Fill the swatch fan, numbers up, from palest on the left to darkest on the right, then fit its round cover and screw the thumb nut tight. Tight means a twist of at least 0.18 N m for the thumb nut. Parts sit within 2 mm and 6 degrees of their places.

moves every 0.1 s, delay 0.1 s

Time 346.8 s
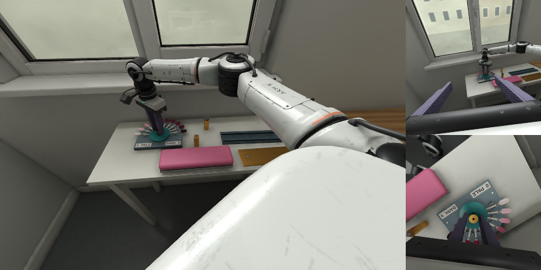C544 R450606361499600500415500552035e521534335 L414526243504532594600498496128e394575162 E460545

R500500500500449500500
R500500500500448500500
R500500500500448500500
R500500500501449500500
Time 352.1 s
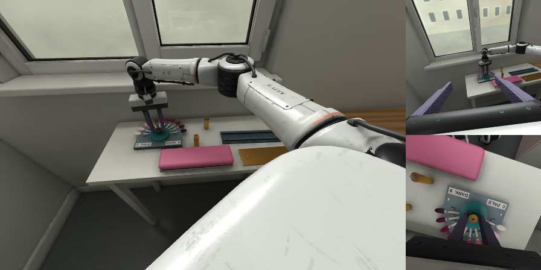C544 R450606361500600500406499467035e520534335 L414525243504532594600498496128e394574162 E460545

R499500500500470500500
hold
hold
R500500500500500500465
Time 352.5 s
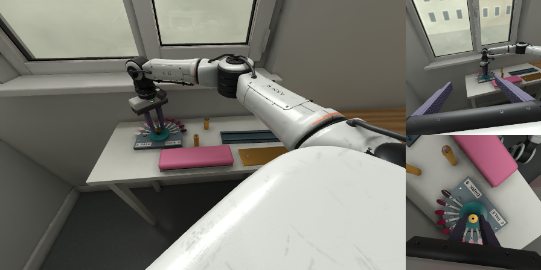C544 R450606361500600499430499428035e520535335 L414525243504532594600498496128e394574162 E460545

hold
hold
hold
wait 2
R500500499500503500500
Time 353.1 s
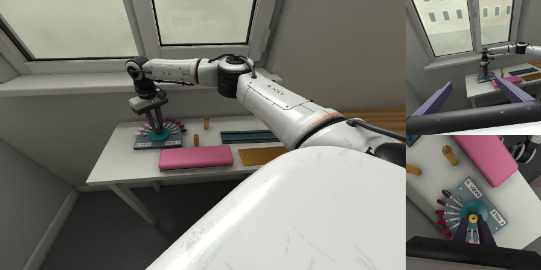C544 R450606362500600500430500428024e520535335 L414525243504532594600498496128e394574162 E460545

R500500499500522500500e501495500
R500500499500541500500
R500500499500550500500
R500500499500552500500
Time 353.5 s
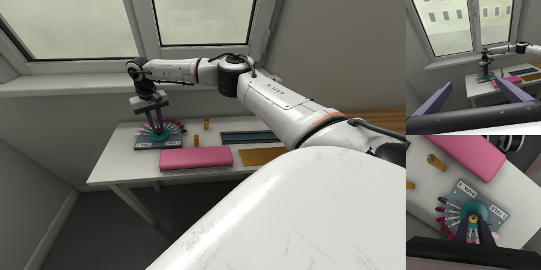C544 R450606362500600500411500454024e520534335 L414526243504532594600498496128e394575162 E460545

R500500499500552500500
R500500499500552500500
R500500499500552500500
R500500499500552500500
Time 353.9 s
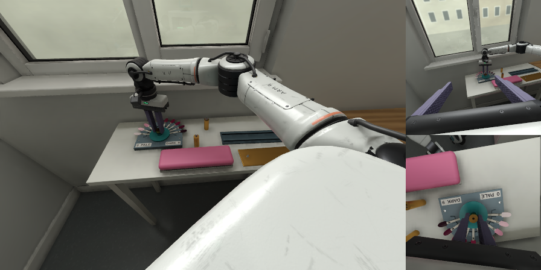C544 R450606362499600500405499530024e521534335 L414526243504533594600498496128e394575162 E460545

R500500499500552500500
R500500499499552500500
R500500499499551500500
R500500499500551500500
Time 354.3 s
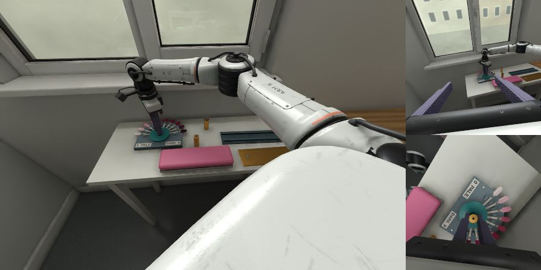C544 R450606362500600501454499589024e520533335 L414526243504532594600498496128e394575162 E460545

R500500499500552500500
R500500499499552500500
R500500499499552500500
R500500499500548500511e500494499
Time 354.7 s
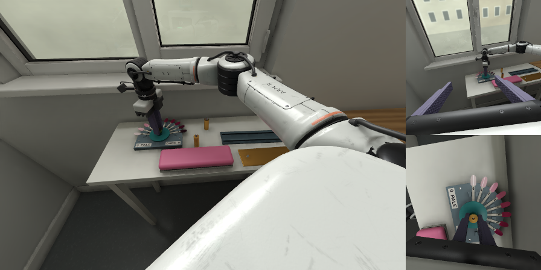C544 R450606362500600501531499595024e520533335 L414526243504532594600498496128e394575162 E460545

R500500499500530500500
hold
hold
hold
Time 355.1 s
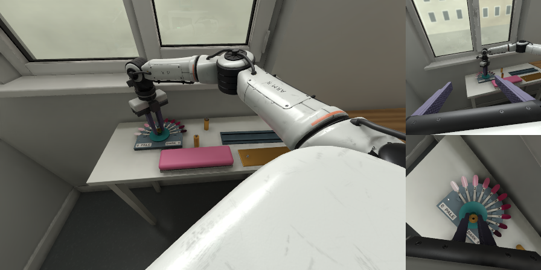C544 R450607361500600501570499571034e520532335 L414526243504533594600498496128e394575162 E460545

R500500501
hold
hold
hold
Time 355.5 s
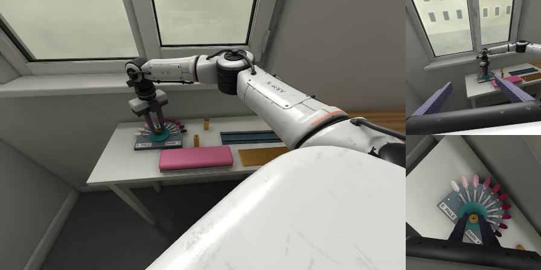C544 R450607361500600500570499572035e520532335 L414526243504532594600498496128e394575162 E460545

R500500500500478500500
R500500500500457500500
R500500500500449500500
R500500500499448500500
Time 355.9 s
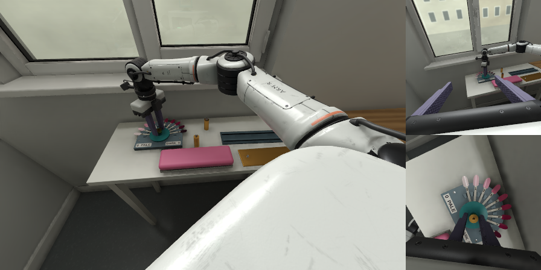C544 R450607361500600501535499594035e520532335 L414526243504532594600498496128e394575162 E460545

R500500500500449500500
R500500500500449500500
R500500500500448500500
R500500500500448500500
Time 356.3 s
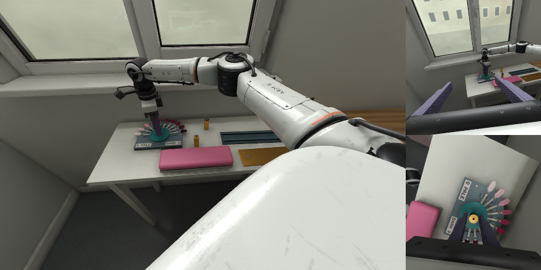C544 R450607361500600500458500591035e520533335 L414526243504532594600498496128e394575162 E460545

R500500500500449500500
R500500500500449500500
R500500500500449500500
R500500500500449500500
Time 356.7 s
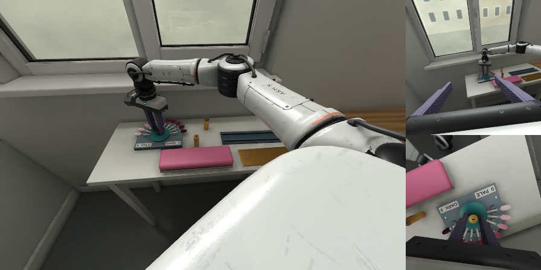C544 R450607361500600500406500534035e520534335 L414526243504532594600498496128e394575162 E460545

R500500501500448500500
R501500500500448500500
R500500499500449500500
R500500500500452500500
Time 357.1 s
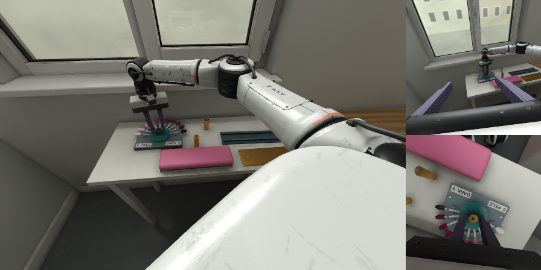C544 R450607361499600500409499458035e520535335 L414526243504532594600498496128e394575162 E460545

R500501500500470500500
hold
R500500500501499500500
R500500500501500500465
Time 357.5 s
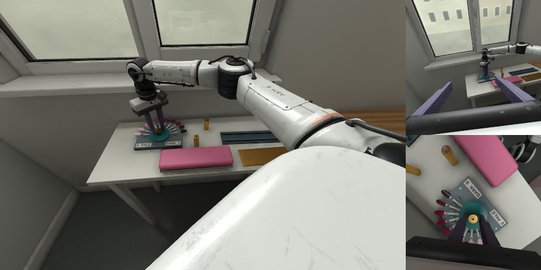C544 R450607361500600499430499428035e520535335 L414526243504532594600498496128e394575162 E460545

hold
hold
hold
hold
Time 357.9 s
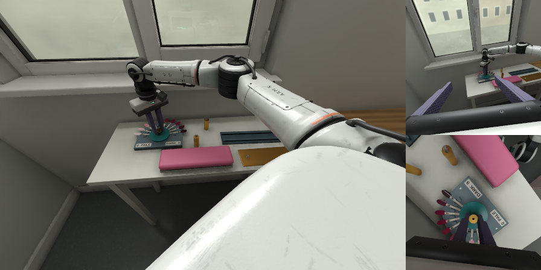C544 R450607361500600500430500428024e521535335 L414526243504532594600498496128e394575162 E460545

hold
R499500500499504500500
R499500500499522500500
R499500500500541500500
R499500500500550500500e499494499
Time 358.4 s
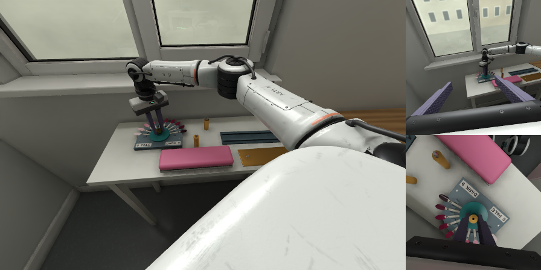C544 R450607362500600500416500446024e520535335 L414526243504532594600498496128e394575162 E460545

R500500500500551500500
R500500500500551500500
R500500500500552500500
R500500500500552500500
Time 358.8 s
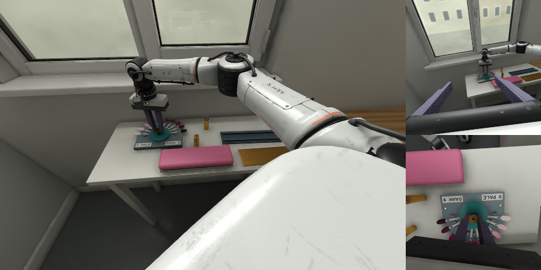C544 R450606361500600500402500521024e520533335 L414525243504532594600498496128e394575162 E460545

R500500500500551500500
R500500500500551500500
R500500500500552500500
R500500500500552500500
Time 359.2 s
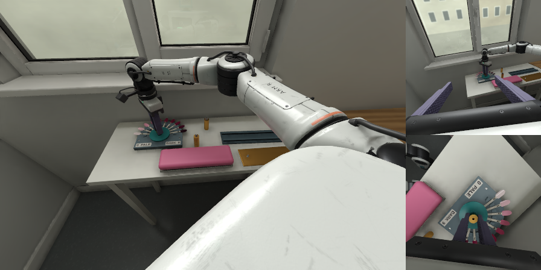C544 R450606362500600500446500584024e520533335 L414525243504532594600498496128e394575162 E460545

R500500500500551500500
R500500500500551500500
R500500499500552500500
R500500499500552500500
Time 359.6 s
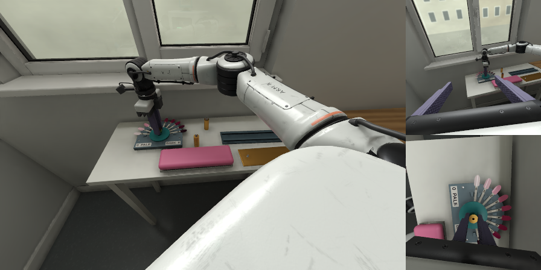C544 R450606362500600500521500598024e520533335 L414525243504532594600498496128e394575162 E460545

R500500499500548500511
R500500499500530500500
hold
hold
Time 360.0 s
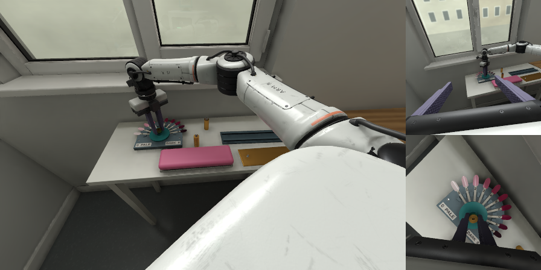C544 R450607361500600500570500571035e520532335 L414525243504532594600498496128e394575162 E460545

R500499500500496500500
R500499501500478500500
R500500501500459500500
R500501500500450500500
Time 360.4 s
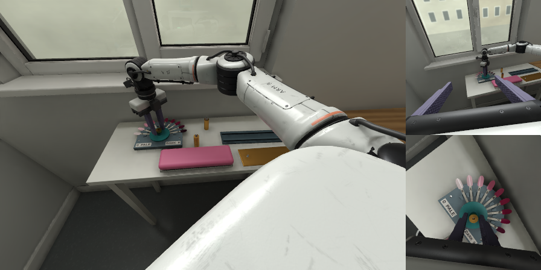C544 R450606362500600500552500586035e520532335 L414525243504532594600498496128e394575162 E460545

R500500500500449500500
R500500500500449500500
R500500500500448500500
R500500500500448500500
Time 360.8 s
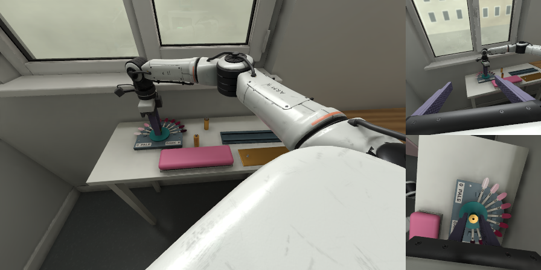C544 R450606362500600500477500597035e520533335 L414525243504532594600498496128e394575162 E460545

R500500500500449500500e501498500
R500500500500449500500
R500500500500448500500
R501501500500448500500
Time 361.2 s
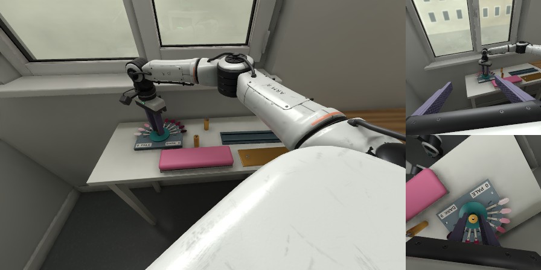C544 R450607361500600500415500552035e520534335 L414526243504532594600498496128e394575163 E460545

R500500500500449500500
R500499500500449500500
R500500500500448500500
R500501500500448500500
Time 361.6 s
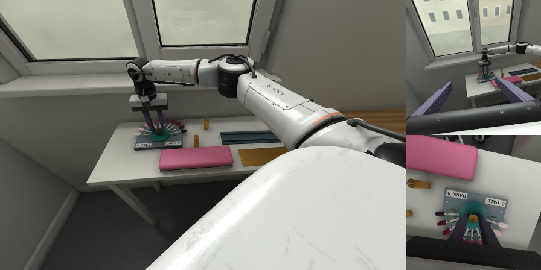C544 R450607362499600500403499476035e520535335 L414526243504532594600498496128e394575163 E460545

R500500500500452500500
R500500500500471499500
R500500500500490499500
hold
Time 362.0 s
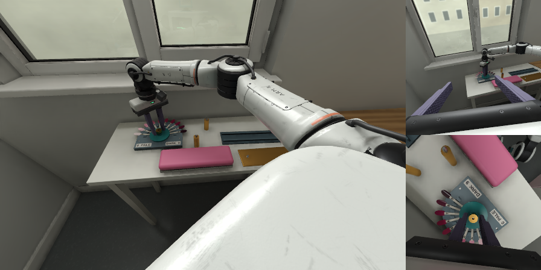C544 R450607361500600500430500429035e520535335 L414526243504532594600498496128e394575163 E460545

R500500500500500500465
hold
hold
hold
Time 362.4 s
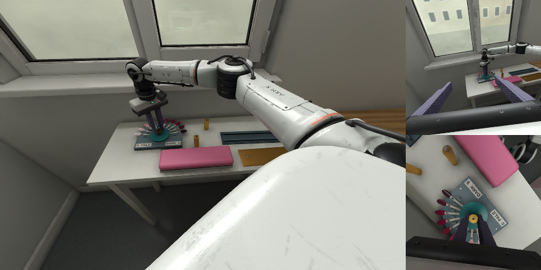C544 R450607362500600500430500428024e520535335 L414526243504532594600498496128e394575163 E460545

R500500499500504501500
R500500499500522501500
R500500499500541500500
R500500499500550500500
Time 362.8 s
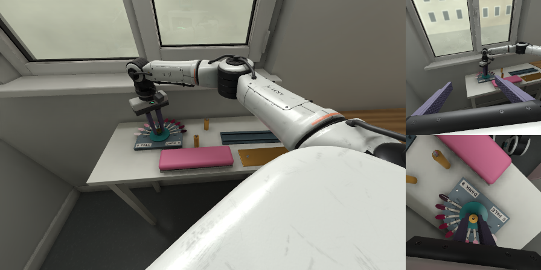C544 R450607362500600500416500446024e520535335 L414526243504533594600498496128e394575162 E460545

R500500499500552500500
R500500500500552500500
R500500500500551500500e500494499
R500500500500551500500
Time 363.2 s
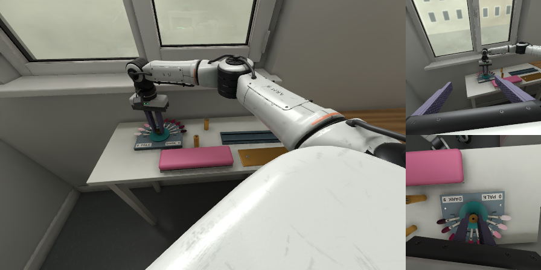C544 R450607362500600500402500521024e520535335 L414526243504532594600498496128e394575162 E460545

R500500499500552500500
R500500499500552500500
R500500499500551500500
R500500500500551500500
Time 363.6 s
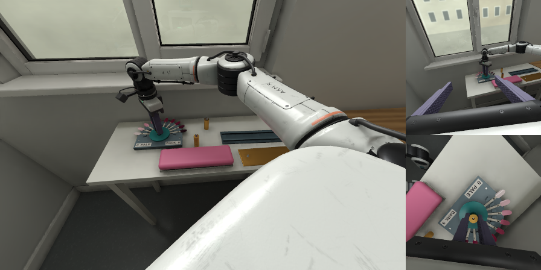C544 R450606362500600500446500584024e520533335 L414525243504533594600498496128e394575162 E460545

R500500500500552500500
R500500499500552500500
R500500499500551500500
R500500499500551500500
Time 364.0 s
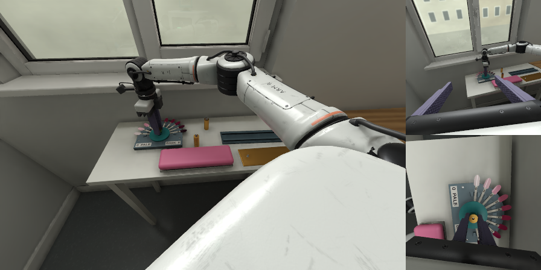C544 R450606362500600500521500598024e520532335 L414525243504533594600498496128e394575162 E460545

R500500499500548500511
R500500499500530500500
hold
R500500499500501500500
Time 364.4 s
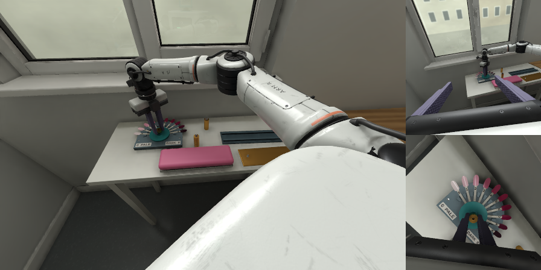C544 R450606362500600500570500572024e520532335 L414525243504533594600498496128e394575162 E460545

hold
hold
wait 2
R500500501500479500500
R500500501500457500500
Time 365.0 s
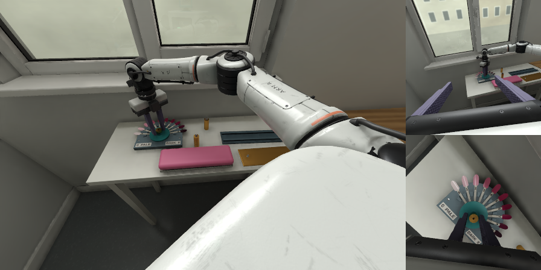C544 R450606361500600500566500575035e520532335 L414525243504532594600498496128e394575162 E460545

R500500500500449500500
R500500499500448500500
R500500500500448500500
R500500500500449500500
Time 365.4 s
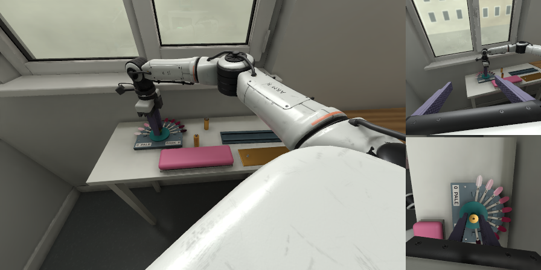C544 R450606361500600500496500600035e520533335 L414525243504532594600498496128e394575162 E460545

R500500500500449500500
R500500500500448500500
R500500500500448500500
R500500500500449500500
